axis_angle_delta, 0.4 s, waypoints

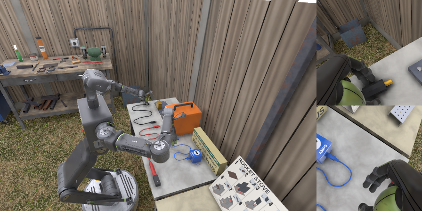R 451 -262 191, 17 35 -92, -21 -90 -38, 27, tips 14 25 124, 24 68 126, 6 67 125, -10 40 66, -22 39 59. L 591 466 18, 28 -8 -96, -27 -96 0, 33, tips 15 -23 124, 24 -71 126, 6 -71 125, -10 -40 66, -22 -39 60. Base. Camera -45 -951 1047, 40 72 -56, 88 -47 3

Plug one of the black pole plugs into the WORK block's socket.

right position: 0.0 0.0 0.0; rotation: -0.24 0.93 -0.28 0.4; gripper: 2.7; thumb: -0.1 0.0 0.0; index: -0.1 0.0 0.0; middle: -0.1 0.0 0.0; ring: 0.0 0.1 -0.1; little: 0.0 0.0 0.0
left position: -0.1 0.1 -0.1; rotation: 0.17 0.24 -0.96 0.9; gripper: 2.3; thumb: 0.0 -0.5 0.0; index: 0.0 0.5 0.0; middle: 0.0 0.6 0.0; ring: 0.0 0.0 0.0; little: 0.0 0.0 -0.1
base: 0.0 0.0 0.0
